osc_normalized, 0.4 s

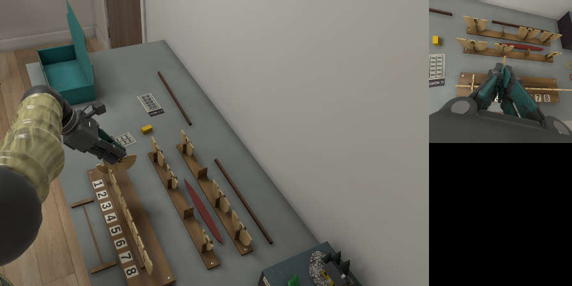R 651 -255 181, 56 -23 -79, -37 -93 1, 3. Camera 374 -966 948, 47 55 -69, 80 -59 8

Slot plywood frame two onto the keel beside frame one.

[-0.097, 0.128, -0.065, 0.000, 0.004, 0.275, 1.00]
